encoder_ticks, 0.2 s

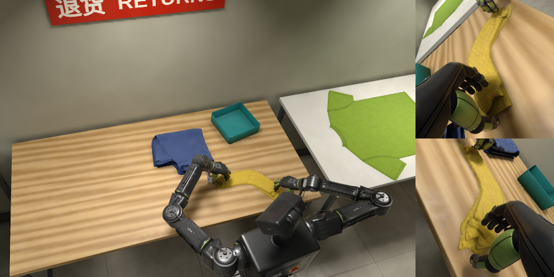R joints 42 97 -51 142 70 -43 26, 338 -268 42, 5 3 -100, 87 50 6, 56, tips 15 11 124, 21 82 125, 4 82 125, -13 83 122, -28 86 109. L joints 75 23 -68 76 101 -73 -48, 517 11 48, 0 -5 -100, 7 100 -5, 56, tips 15 -11 125, 21 -82 125, 4 -83 125, -13 -83 121, -28 -85 110. Torso joints 297. Base. Camera -410 591 1673, 57 -30 -77, -38 -92 8
2526,3151,1470,3665,2839,1559,2343,56,15,11,124,21,82,125,4,82,125,-13,83,122,-28,86,109,2905,2312,1269,2907,3201,1217,1506,56,15,-11,125,21,-82,125,4,-83,125,-13,-83,121,-28,-85,110,297,0,0,2048

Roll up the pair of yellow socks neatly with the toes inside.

2540,3155,1491,3665,2878,1540,2328,60,15,10,124,21,83,125,4,84,125,-13,84,122,-28,86,109,2924,2317,1271,2907,3215,1204,1512,59,15,-9,125,21,-83,125,4,-84,125,-13,-85,121,-28,-86,110,297,0,0,2048
